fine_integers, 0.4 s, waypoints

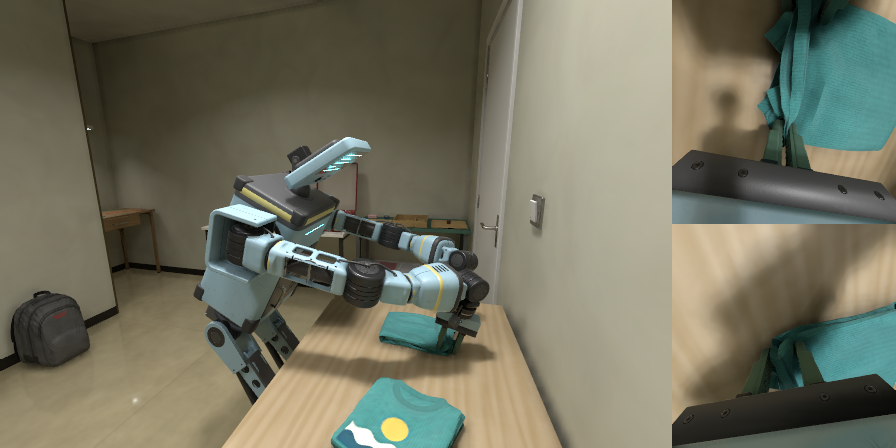R 602 -77 799, -25 5 -97, -97 3 25, 33. L 602 67 808, -21 -15 -97, -98 3 21, 7. Base. Camera 559 -966 1346, -30 93 -20, 95 31 -2
60175,-7656,79871,20645,-21432,-3146,3293,60217,6728,80781,20249,-20500,-596,656,0,0,0

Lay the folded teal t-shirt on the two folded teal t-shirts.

59766,-7699,79775,20441,-21217,-3617,2294,60221,6715,80762,20205,-20505,-721,540,-35,1,-1
